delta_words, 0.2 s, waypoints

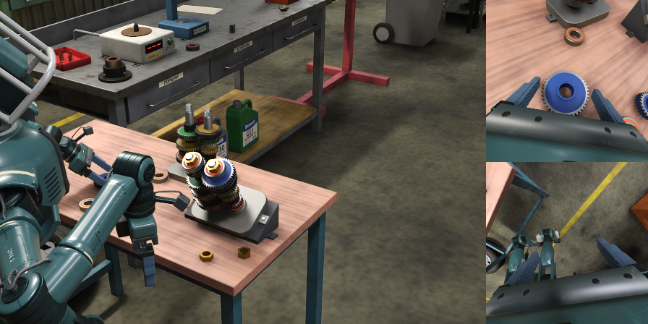R -214 761 1033, -1 100 0, 32 0 -95, 110. L -445 955 1749, 72 69 10, 14 -1 -99, 99. Base. Camera 985, -1 46 89, 100 2 0

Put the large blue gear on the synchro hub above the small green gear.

R right 0 L down 8 tipaway 0 B500500500
